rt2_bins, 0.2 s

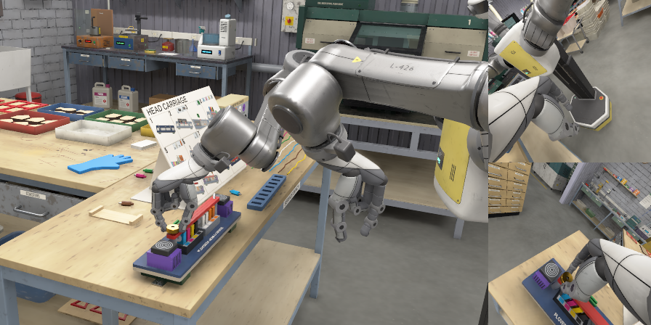R 700 201 103, 0 0 -100, 100 6 0, 9, tips 16 33 134, 17 68 135, 7 49 68, -11 47 60. L 363 385 218, 0 0 -100, 79 61 0, 17, tips 15 -27 134, 16 -74 135, 7 -47 80, -11 -43 71. Base. Camera 460 1104 551, 11 -94 -31, -99 -13 5

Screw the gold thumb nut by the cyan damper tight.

0 128 128 128 128 128 96 255 128 128 128 128 128 128 128 128 128 128 128 128 128 128 128 128 128 128 213 128 128 128 128 128 128 128 128 128 128 128 128 128 128 128
